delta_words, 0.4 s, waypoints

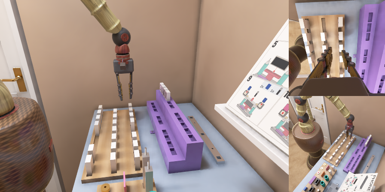R -100 329 825, 1 100 0, 99 -1 13, 31. Base. Camera 1303, -1 38 93, 100 2 0

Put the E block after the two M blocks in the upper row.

R left 146 down 77 near 31 tipleft 1
